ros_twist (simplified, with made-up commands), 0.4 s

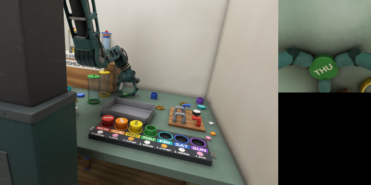R 499 -47 0, 1 7 -100, -40 92 6, 39, tips 0 -29 136, 23 13 136, -24 14 136. Base. Camera -343 -299 317, 93 18 -31, 22 -97 9

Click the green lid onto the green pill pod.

twist: {linear: {x: -0.079, y: -0.045, z: 0.094}, angular: {x: 0.00, y: 0.00, z: -0.02}}
gripper: {position: 0.023}
thumb: {thumb_x: 0.000, thumb_y: 0.024, thumb_z: -0.016}
index: {index_x: -0.024, index_y: -0.015, index_z: -0.025}
middle: {middle_x: 0.022, middle_y: -0.014, middle_z: -0.020}
cmd_vel: {linear: {x: 0.000, y: 0.000}, angular: {z: 0.000}}
